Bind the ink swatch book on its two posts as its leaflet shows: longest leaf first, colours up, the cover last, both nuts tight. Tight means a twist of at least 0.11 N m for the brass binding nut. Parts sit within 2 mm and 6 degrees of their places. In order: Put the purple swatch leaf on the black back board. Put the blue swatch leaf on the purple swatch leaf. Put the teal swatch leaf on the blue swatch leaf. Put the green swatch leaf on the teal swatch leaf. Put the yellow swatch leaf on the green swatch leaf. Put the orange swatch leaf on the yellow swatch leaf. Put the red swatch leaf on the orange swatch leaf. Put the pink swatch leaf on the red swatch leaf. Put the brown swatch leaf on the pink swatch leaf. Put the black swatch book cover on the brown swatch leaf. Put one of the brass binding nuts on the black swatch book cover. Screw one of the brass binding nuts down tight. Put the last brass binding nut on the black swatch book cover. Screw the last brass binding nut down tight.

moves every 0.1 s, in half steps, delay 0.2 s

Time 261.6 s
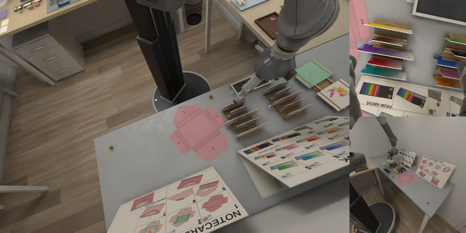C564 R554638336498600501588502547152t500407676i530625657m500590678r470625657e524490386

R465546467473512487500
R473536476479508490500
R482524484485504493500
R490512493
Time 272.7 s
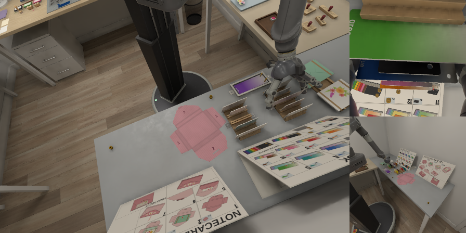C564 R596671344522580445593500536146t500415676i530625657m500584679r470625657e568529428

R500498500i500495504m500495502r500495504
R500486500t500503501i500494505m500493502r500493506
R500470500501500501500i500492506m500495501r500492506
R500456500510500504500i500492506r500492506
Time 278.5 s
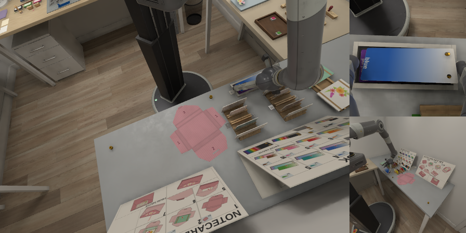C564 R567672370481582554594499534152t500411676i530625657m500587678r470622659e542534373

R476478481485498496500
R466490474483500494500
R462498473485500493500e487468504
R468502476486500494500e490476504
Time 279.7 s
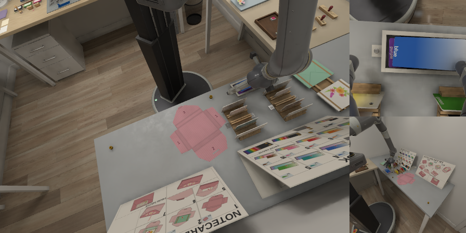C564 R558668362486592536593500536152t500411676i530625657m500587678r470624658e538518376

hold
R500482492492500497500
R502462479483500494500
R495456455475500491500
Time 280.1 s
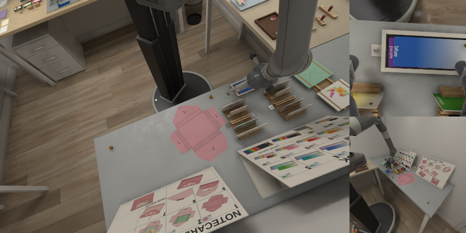C564 R558667361487593533593500536152t500411676i530625657m500587678r470624658e538516377

R490462429469500488500
R484474409468500487500
R480482399465500487500
R479484398465500487500
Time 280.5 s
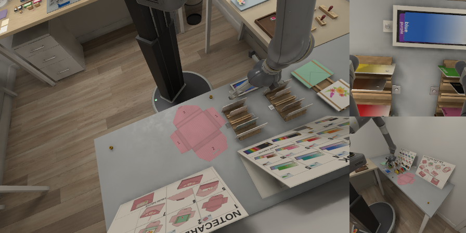C564 R557660349494599515593500536152t500411676i530625657m500587678r470624658e535507380

R479486401465500487500
R480488402465500487500
R481488409469500488500
R487492432475500491500
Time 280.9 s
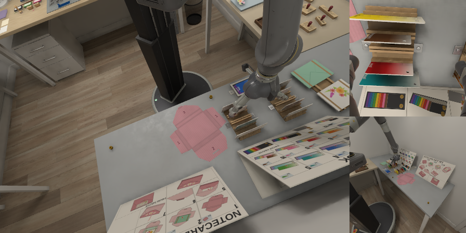C564 R552656326504599490593500536152t500411676i530625657m500587678r470624658e528502378

R492494457483500494500
R496498482492500497500
R500500494
hold
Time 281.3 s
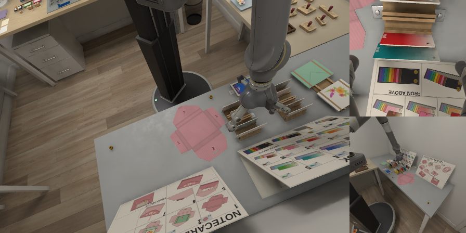C564 R550654313510596475593500536152t500411676i530625657m500587678r470624658e524502375

hold
R499518504490500496500
R497534506477500491500
R496546510470500490500
R497550508468500487500e503542472
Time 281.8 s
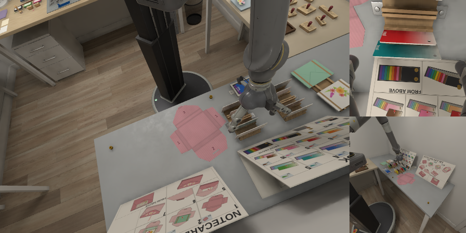C564 R550656313511595471593500536152t500411676i530625657m500587678r470624658e524502374

R498552507466498485500
R497548500468498487500
R503534492476498493500
R509520480485498496500
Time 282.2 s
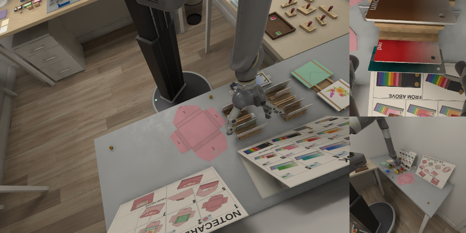C564 R549666313519585451593500536152t500411676i530625657m500587678r470624658e525512369

R510508476
R506504480496500499500
R504502487
R501502499499500499500
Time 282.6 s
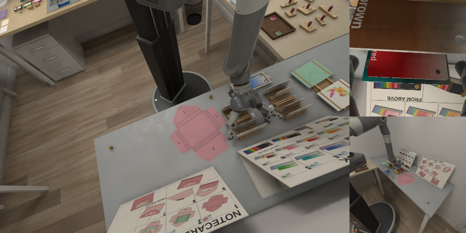C564 R551671310523577441593500537152t500411676i530625657m500587678r470624658e527520366

hold
hold
Rt500504500m500496500r500501499
Rt500505500m500495500
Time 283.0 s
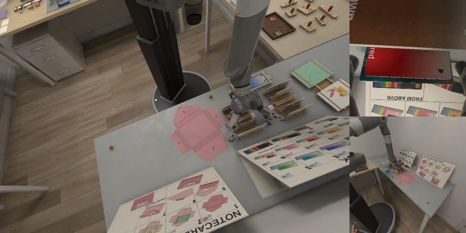C564 R551671308524576440593500537152t500411676i530625657m500587678r470624658e527521365

Rt500505500m500495500
Rt500504500m500495500
Rm500495500
Rt500503500m500496500
Rm500496500
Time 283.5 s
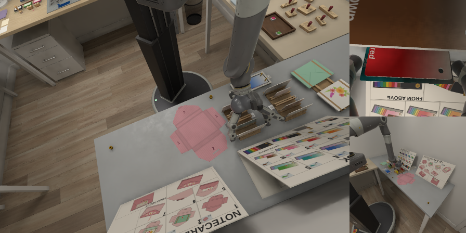C564 R551671308524576440593500537140t500417676i530625657m500580678r470623659e527521365

Rt500500501i500499501m500498500
R500498500t500502501i500494505m500494501r500499501
R500486500i500493506m500495501r500496503
R500470500t500505500i500492506m500494501r500495504
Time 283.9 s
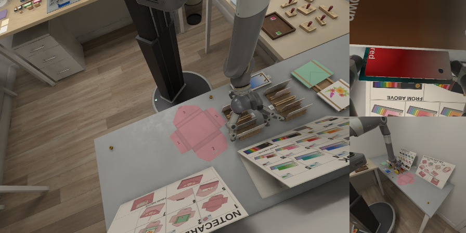C564 R551671308524576440593500537136t500418676i530625657m500577678r470623659e527521365

R501456499507500502500i500492506r500495504
R501444499514500506500i500492506m500494501r500494505
R503438506524500510500t500504501i500493505r500494504
R508440517531500512500r500497502
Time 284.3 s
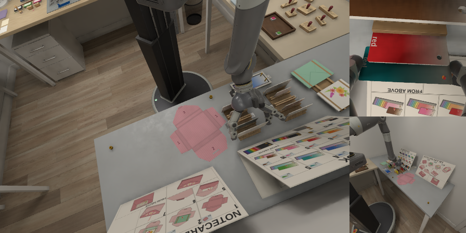C564 R551666308524578442593500537134t500419676i530616664m500576678r470618663e526515367

R515458541532500513500
R519480562532502513500i500498501r500497502
R524492574535502513500
R524496577535500513500
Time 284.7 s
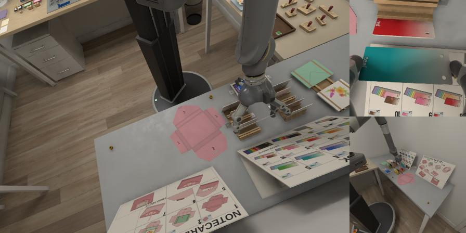C564 R553654313517589458593500537134t500419676i530609669m500576678r470613666e525501376

R523500578535500513500
R524500577534500515500e535504530
R526500578534500515500e534508526
R526500581535500513500e527514516
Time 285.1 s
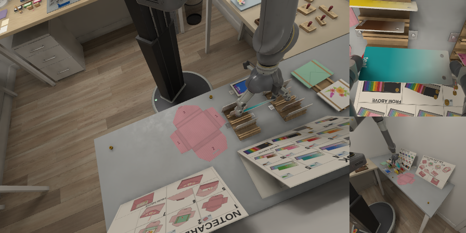C564 R558653332507599485593499536134t500419676i530608669m500576678r470610669e533498385

R524502580535500513500
R523502578535500513500
R523502578535500513500
R523506575535502513500
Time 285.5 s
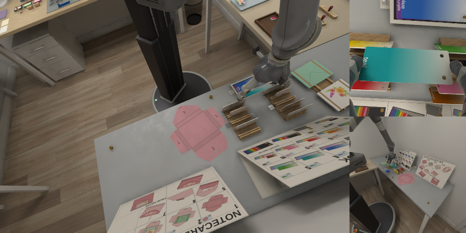C564 R562653348498600506593500537134t500419676i530608669m500576678r470610669e537501388

R520518567535502513500
R516532554534500512500
R509550538534502512500
R504560524532502510500
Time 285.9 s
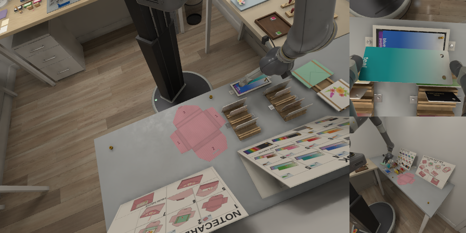C564 R567655364488594531593500536134t500419676i530608669m500576678r470610669e541508386

R500554511524502507500
R500540506515502504500
R500520503508502503500
R500506500503500500500
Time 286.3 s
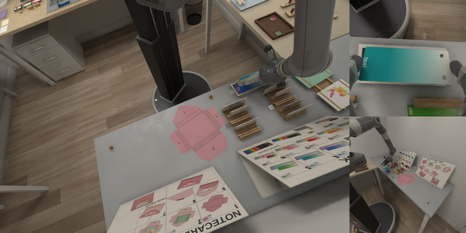C564 R568666371481584551594499535134t500419676i530608669m500576678r470610669e544526378

hold
hold
R500504500
R501510499499502499500
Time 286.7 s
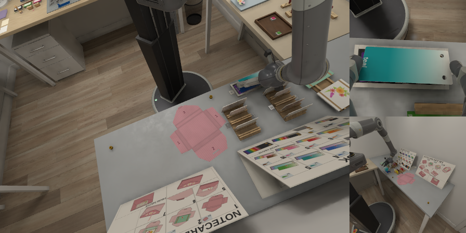C564 R568669371481582554594499535134t500419676i530608669m500576678r470610669e544531376

R501514499
R500514500
R500514500
R500512500
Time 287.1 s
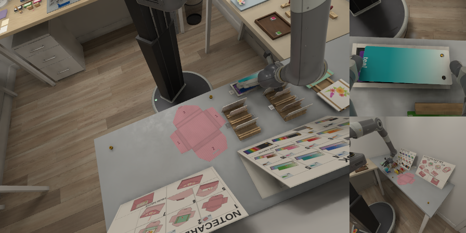C564 R568671371482582554594499534134t500419676i530608669m500576678r470610669e544533376

R500506500
hold
hold
R500500500t500502501m500497501
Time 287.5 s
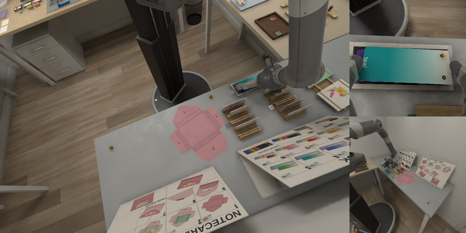C564 R568673371482582554594499534134t500419676i530608669m500576678r470610669e545534375

Rt500501500m500500501
Rt500499500m500502500
Rt500497500m500502500
Rt500495500m500503500
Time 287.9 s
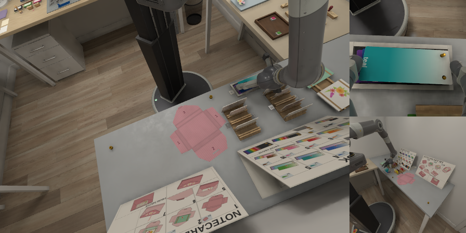C564 R568673371482582554594499534135t500418676i530608669m500577678r470610669e545534375

hold
Rt500499500i500508495m500503500r500507495
Rt500501500i500512491r500511492
Ri500513490r500512491
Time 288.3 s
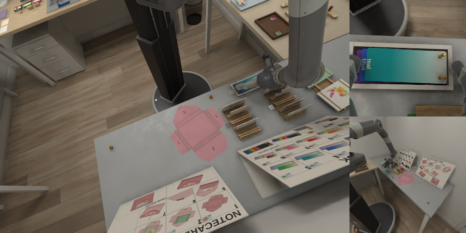C564 R568673371482582554594499534143t500414676i530608669m500581678r470610669e545534375

Rt500501500i500509493r500508493
Ri500506495r500505496
Rr500503497
hold
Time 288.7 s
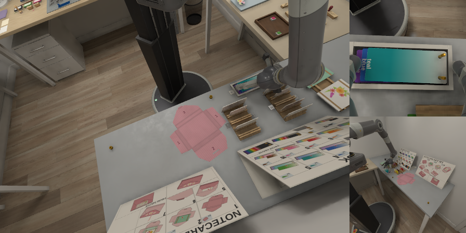C564 R568673371482582554594499534144t500415676i530621660m500582678r470622659e545534375

R501492499496500499500i500501499r500504496
R504478496485498496500r500504496e507454524
R509466494475498491500e508426540
R513462493468498490500r500505496
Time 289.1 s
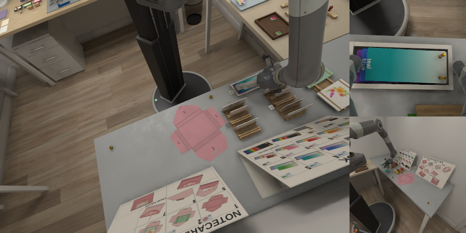C564 R568672371482583553594499534143t500416676i530624657m500582678r470622660e544533376

R519464490465498490500i500501500
R524468490466498488500r500503497
R530472491466498488500
R534476489466500488500
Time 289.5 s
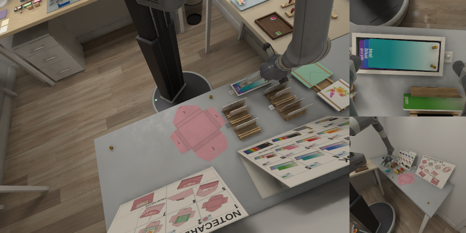C564 R571665368488594532593500536143t500416676i530625657m500582678r470624657e546516385

R540480489465500487500
R540480489465500487500
R540480489465500487500
R540480489465498487500
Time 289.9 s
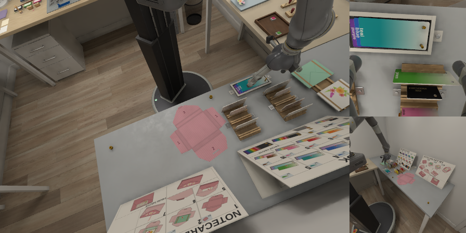C564 R579660365497600508593500536143t500416676i530625657m500582678r470625656e548506397

R535484491468498490500
R528488492475500491500
R518492493482500493500
R507496496
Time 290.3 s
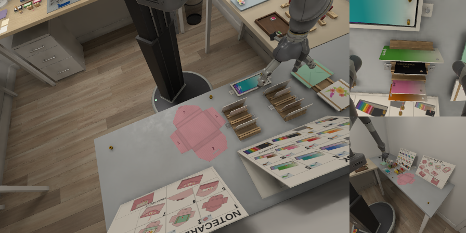C564 R588656362507598483593500536143t500416676i530625657m500582678r470625656e552502412

hold
hold
hold
hold
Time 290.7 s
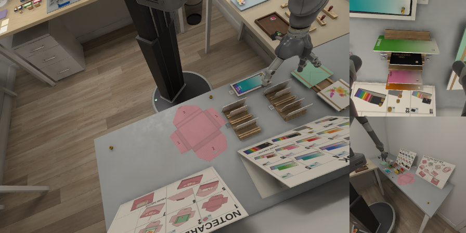C564 R590654361510596475593500536143t500416676i530625657m500582678r470625656e554502417

R499510501492500497500
R497520500483500494500
R499526501475500491500
R500528500470500490500
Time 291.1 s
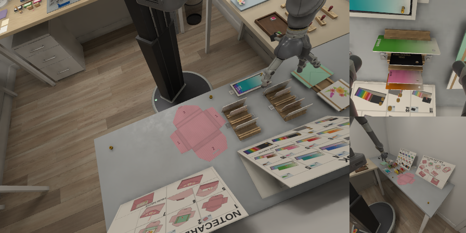C564 R590656361511595471593500536143t500416676i530625657m500582678r470625656e555502418

R497530500469498488500
R497530500469498488500
R497536500469500488500e538578580
R499540501469498488500e536590580
